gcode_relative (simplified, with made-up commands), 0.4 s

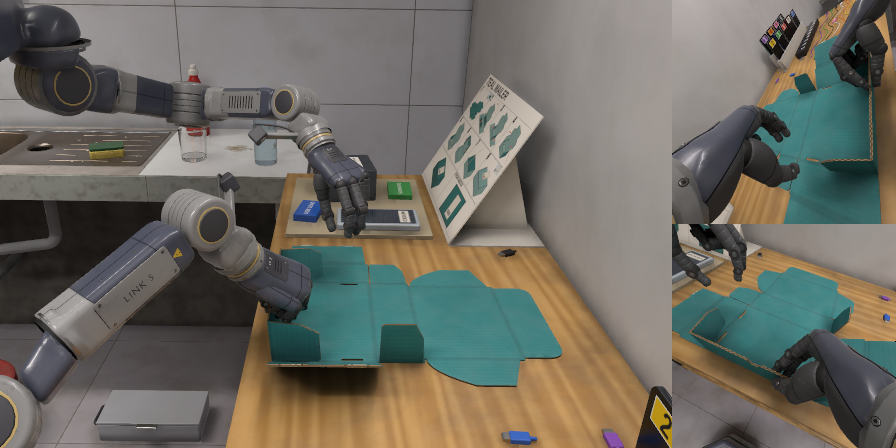R 469 -40 847, -14 43 -89, 99 9 -11, 0, tips 16 34 124, 25 46 124, 6 46 123, -10 42 56, -22 41 51. L 562 129 906, 14 -17 -98, -58 78 -22, 41, tips 15 -19 125, 23 -76 126, 7 -75 125, -10 -41 66, -21 -39 59. Base. Camera 550 -839 1335, 0 92 -40, 100 0 1

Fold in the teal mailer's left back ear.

T1 G91 G1 X4.8 Y-0.1 Z18.4 A-0.3 B3.7 C0.2 S0.0
T2 G91 G1 X68.2 Y45.4 Z-3.0 A-12.9 B-4.1 C5.9 S41.8
